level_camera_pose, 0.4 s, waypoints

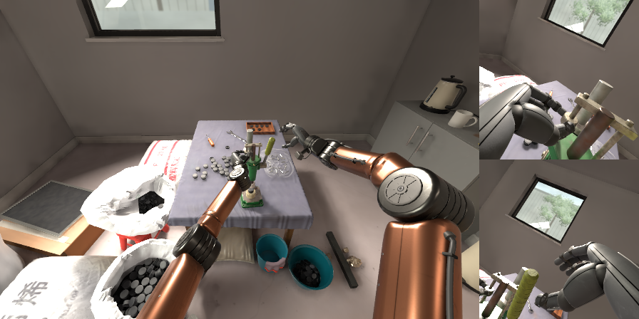R 172 417 672, -54 64 54, -10 -69 72, 50, tips 12 8 105, 18 71 105, 3 71 105, -10 72 102. L 27 550 756, 58 23 79, 81 -1 -59, 5, tips 12 -27 104, 14 -51 103, 5 -37 54, -8 -34 49. Camera 881, 0 61 79, 100 0 0
R543604418446564554490431572050t500500500i500500500m500500500r500500500 L507638439558523579581499441005t500500500i500500500m500500500r500500500

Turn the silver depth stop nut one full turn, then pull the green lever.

R543605418446564554490431572051 L508638440575523562564500423000t502496499i500498501m500500502r500499501
